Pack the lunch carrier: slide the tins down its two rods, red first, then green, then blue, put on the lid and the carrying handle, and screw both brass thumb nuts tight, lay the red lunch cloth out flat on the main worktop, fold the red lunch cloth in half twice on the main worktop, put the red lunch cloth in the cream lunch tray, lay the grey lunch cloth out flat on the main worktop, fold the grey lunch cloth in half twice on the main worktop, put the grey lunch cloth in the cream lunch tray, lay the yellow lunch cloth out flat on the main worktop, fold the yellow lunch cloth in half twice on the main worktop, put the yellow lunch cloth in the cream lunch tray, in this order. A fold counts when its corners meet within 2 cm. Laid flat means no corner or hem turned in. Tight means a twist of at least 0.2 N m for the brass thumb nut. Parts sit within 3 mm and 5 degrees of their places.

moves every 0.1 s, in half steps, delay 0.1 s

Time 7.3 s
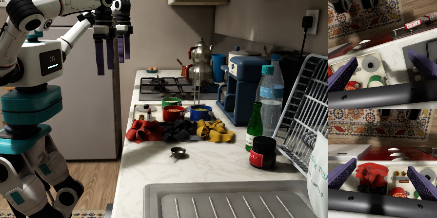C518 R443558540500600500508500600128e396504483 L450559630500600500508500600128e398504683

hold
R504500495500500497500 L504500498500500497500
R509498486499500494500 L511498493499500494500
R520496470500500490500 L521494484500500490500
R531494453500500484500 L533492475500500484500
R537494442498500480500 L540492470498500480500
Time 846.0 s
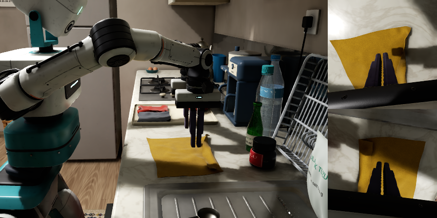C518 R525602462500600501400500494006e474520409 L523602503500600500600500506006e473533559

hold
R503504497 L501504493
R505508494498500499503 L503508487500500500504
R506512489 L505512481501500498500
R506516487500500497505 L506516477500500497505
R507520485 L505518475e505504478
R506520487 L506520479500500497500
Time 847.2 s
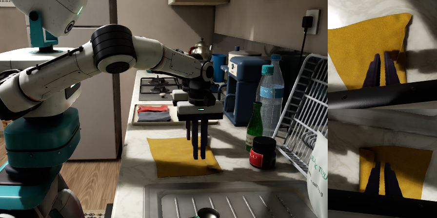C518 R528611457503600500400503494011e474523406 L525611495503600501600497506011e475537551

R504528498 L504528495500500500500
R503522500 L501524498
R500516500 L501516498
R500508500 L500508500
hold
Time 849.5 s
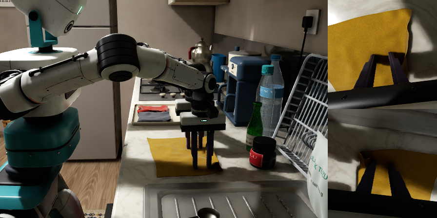C518 R530618457503600500400503494037e477528407 L528618494503600500600497506037e476542549

R507508501498500499505 L507510501501502498506
R510508500 L510508500
R510508500500500500506 L510510500500500500506
R510508500 L510510500
R507508501500500500506 L507510501501500498506
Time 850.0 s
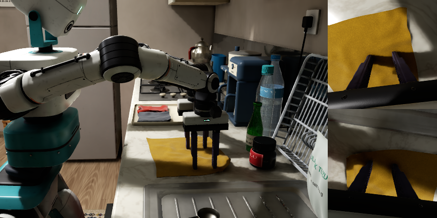C518 R532618457503600500400503494049e477529408 L530618494502600500600498506049e476543548

R508508499 L510510500
R508508499500500497506 L510510500501500498506
R510508500 L510510500
R507508501 L507510501
R506510499 L507510501500500497500
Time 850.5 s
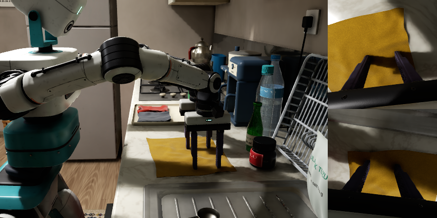C518 R534618457503600500400503494061e478529409 L531618494502600501600498506062e476544546

hold
hold
R503498500500500500500 L504500501
R503486500500498500500 L504488501501498498500
R502470501500496500500 L502470501501496498500
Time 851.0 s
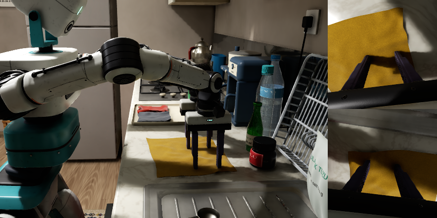C518 R534618457502600500400502494061e478529409 L532618494502600500600498506062e476544546

R497460500500494500497 L497458500498494499497
R500460500500486500500 L494460501498484499500
R502466501500478500500 L490466502500474500500
R502470501500476500500 L483470502499472502500
R500468503498476499497 L476470501499472502496e493472515
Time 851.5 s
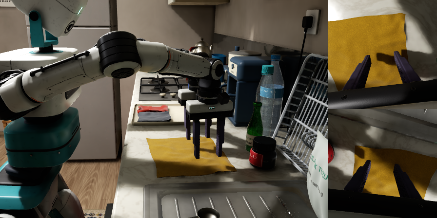C518 R534608457502600500402502481058e476526409 L530608494503600500598497521059e475539547

R500470503498476499500 L472472503500470500500
R500474503498474499500 L469472503500470500500
R502476504500474500500 L466476501499472502500
R502478504500476500495 L465478502499472502496
R502482504498476499500 L468480502499470502500
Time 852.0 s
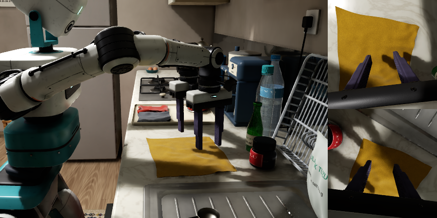C518 R534600458503600500409503458050e476524409 L522600495503600500588497547050e473532553

R501482506498476499500 L469484503499470502500
R501486506498474499500 L470486502500472500500
R501488506498472499497 L472488500500472500496e490478510
R501488508498472499500 L471490497499472502500
R501488508498472499500 L473490499499472502500
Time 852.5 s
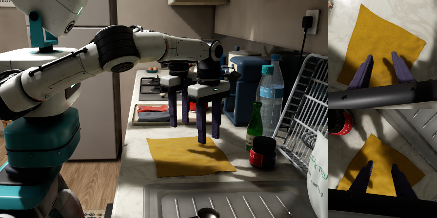C518 R535596459504600500423503437047e475523410 L513596495503600501572497570047e471526558

R500490510498470499500 L473488496499472502500
R501492511498470499496 L472490493499472502497
R500492513498472499500 L471492492500472503500
R501490514498472499500 L471490492500472503500
R500490516498470499500 L472490490500472500500
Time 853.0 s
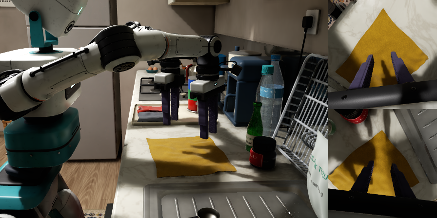C518 R535593463505600500443503418043e476523411 L506593494502600501550499587044e469523559

R499492517498470499497 L472492487500472500497e491480498
R500494518498472499500 L472494487499472502500e491480495
R500494518497472500500 L472494487499472502500
R499494520497472500500 L470494486500474500500
R501494521500472500497 L471494484500474500496
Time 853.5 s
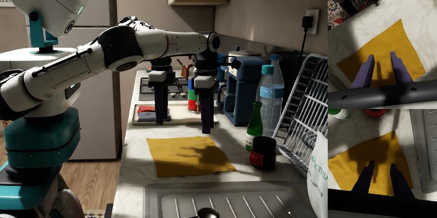C518 R535591467506600499469501405040e476523415 L498591490502600501525499597041e466518559

R501496521500470500500 L471496482499472502500
R500498523498470499500 L471498482499472502500
R501498524498472499500 L470498483499472502500
R501496524498472499497 L471498482499472502500
R499498520498478499500 L477498484500478500500
